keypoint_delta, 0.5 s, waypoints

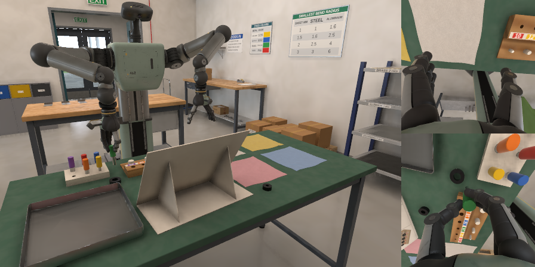R -390 387 1030, 0 100 0, -74 1 67, 18, tips 0 -17 144, 23 2 145, 0 19 147, -23 78 145. L 1 342 1357, 0 100 0, -86 0 -50, 126, tips 0 76 145, 23 -74 147, 0 -74 147, -23 -74 147. Base. Camera 537, 0 30 95, 100 0 0

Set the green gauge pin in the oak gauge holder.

R669512602485501506516501494t500509497i500501501m500485494r500500500 L501500501500500500500501500 B500500500
